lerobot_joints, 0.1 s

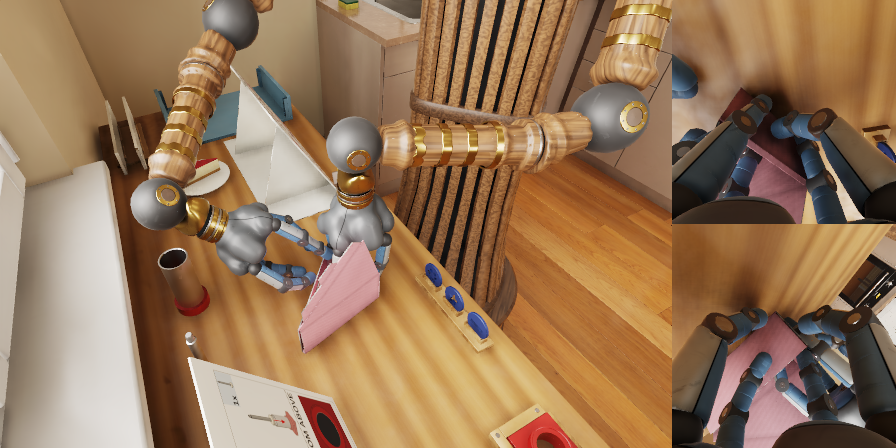R joints 40 52 -86 56 102 -90 -103, 631 -161 58, -45 62 -65, -23 62 75, 59, tips 0 -39 187, 35 0 178, -2 40 191, -34 0 179. L joints 12 34 -68 84 32 -98 52, 592 -75 34, -2 0 -100, -100 7 2, 8, tips 0 -6 166, 27 -6 189, 0 -34 179, -32 -2 189. Torso joints 548. Base. Camera 1064 134 646, -64 -34 -69, -44 90 -4
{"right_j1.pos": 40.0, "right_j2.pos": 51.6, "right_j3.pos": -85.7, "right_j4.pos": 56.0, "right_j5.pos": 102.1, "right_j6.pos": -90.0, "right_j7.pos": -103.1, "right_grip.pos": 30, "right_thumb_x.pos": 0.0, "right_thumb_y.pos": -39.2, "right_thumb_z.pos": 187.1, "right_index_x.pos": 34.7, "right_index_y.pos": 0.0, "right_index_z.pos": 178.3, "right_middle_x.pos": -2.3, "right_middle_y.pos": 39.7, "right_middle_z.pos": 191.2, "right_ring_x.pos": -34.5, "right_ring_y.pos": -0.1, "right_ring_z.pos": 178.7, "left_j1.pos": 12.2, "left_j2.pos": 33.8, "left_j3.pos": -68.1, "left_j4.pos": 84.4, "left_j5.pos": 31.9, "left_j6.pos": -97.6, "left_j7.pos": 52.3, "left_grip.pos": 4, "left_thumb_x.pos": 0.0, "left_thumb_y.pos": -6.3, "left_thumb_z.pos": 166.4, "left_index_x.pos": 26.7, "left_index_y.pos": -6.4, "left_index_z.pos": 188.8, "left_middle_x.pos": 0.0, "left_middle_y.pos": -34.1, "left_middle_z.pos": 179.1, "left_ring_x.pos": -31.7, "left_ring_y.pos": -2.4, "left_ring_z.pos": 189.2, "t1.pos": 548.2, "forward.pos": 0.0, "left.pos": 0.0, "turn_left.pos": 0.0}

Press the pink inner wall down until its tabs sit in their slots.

{"right_j1.pos": 41.6, "right_j2.pos": 52.8, "right_j3.pos": -87.4, "right_j4.pos": 60.4, "right_j5.pos": 101.6, "right_j6.pos": -89.0, "right_j7.pos": -101.2, "right_grip.pos": 27, "right_thumb_x.pos": 0.0, "right_thumb_y.pos": -39.3, "right_thumb_z.pos": 187.1, "right_index_x.pos": 35.1, "right_index_y.pos": 0.0, "right_index_z.pos": 178.4, "right_middle_x.pos": -1.8, "right_middle_y.pos": 31.5, "right_middle_z.pos": 189.7, "right_ring_x.pos": -34.6, "right_ring_y.pos": 0.0, "right_ring_z.pos": 178.7, "left_j1.pos": 13.1, "left_j2.pos": 33.9, "left_j3.pos": -69.2, "left_j4.pos": 85.0, "left_j5.pos": 31.4, "left_j6.pos": -96.9, "left_j7.pos": 49.7, "left_grip.pos": 4, "left_thumb_x.pos": 0.0, "left_thumb_y.pos": -8.3, "left_thumb_z.pos": 164.0, "left_index_x.pos": 26.7, "left_index_y.pos": -9.5, "left_index_z.pos": 188.6, "left_middle_x.pos": 0.0, "left_middle_y.pos": -34.9, "left_middle_z.pos": 178.5, "left_ring_x.pos": -32.0, "left_ring_y.pos": -2.2, "left_ring_z.pos": 189.5, "t1.pos": 548.4, "forward.pos": -0.1, "left.pos": -0.1, "turn_left.pos": 0.0}
